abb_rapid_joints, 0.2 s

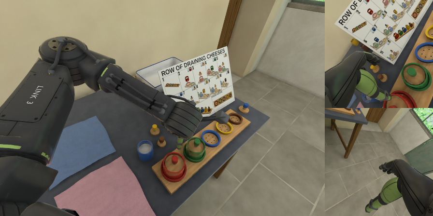R joints -44 40 92 114 87 -99 -26, 156 -569 191, 0 0 -100, 100 0 0, 96, tips 15 -12 123, 21 106 124, 4 106 125, -13 107 122, -28 104 102. L joints 100 24 -106 125 60 -96 126, 411 73 138, 1 -1 -100, -91 -41 0, 88, tips 15 5 124, 24 -98 125, 7 -98 126, -10 -40 66, -21 -39 60. Torso joints 403. Base. Head 18 45. Camera 98 23 575, 67 22 -71, 31 -95 0
T_ROB_R: MoveAbsJ [-44.4,40.2,91.8,114.5,87.1,-99.5,-25.7], vmax, fine, tool0;
T_ROB_R: g_MoveTo 96.0;
T_ROB_R: Set_thumb [14.9,-12.0,123.1];
T_ROB_R: Set_index [21.1,105.6,124.2];
T_ROB_R: Set_middle [3.9,106.3,125.3];
T_ROB_R: Set_ring [-12.6,106.7,121.6];
T_ROB_R: Set_little [-28.2,104.4,102.2];
T_ROB_L: MoveAbsJ [100.0,23.9,-105.9,124.7,60.1,-96.3,126.0], vmax, fine, tool0;
T_ROB_L: g_MoveTo 87.8;
T_ROB_L: Set_thumb [15.0,4.9,124.4];
T_ROB_L: Set_index [23.7,-98.0,125.4];
T_ROB_L: Set_middle [6.7,-97.8,125.5];
T_ROB_L: Set_ring [-10.0,-39.9,66.1];
T_ROB_L: Set_little [-21.5,-38.8,59.8];
Set_torso [403.1];
Set_base [0.0,0.0,0.0];
Set_head [18.0,44.9];

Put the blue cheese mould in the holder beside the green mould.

T_ROB_R: MoveAbsJ [-44.4,40.2,91.9,114.4,87.1,-99.5,-25.7], vmax, fine, tool0;
T_ROB_L: MoveAbsJ [100.6,28.0,-106.7,128.1,62.2,-99.9,131.5], vmax, fine, tool0;
T_ROB_L: Set_thumb [15.0,4.8,124.5];
T_ROB_L: Set_index [23.6,-97.3,125.4];
T_ROB_L: Set_middle [6.7,-97.6,125.4];
T_ROB_L: Set_ring [-10.0,-40.5,65.3];
T_ROB_L: Set_little [-21.2,-38.8,59.8];
Set_base [-0.1,0.0,0.0];
